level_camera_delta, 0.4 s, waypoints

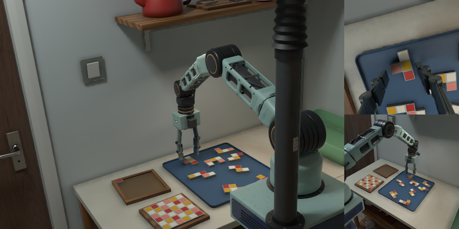R 5 828 1612, -1 100 0, 87 1 50, 60. Base. Camera 882, -3 38 93, 100 8 0

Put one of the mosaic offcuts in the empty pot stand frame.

R500521499500499500500 B500500500
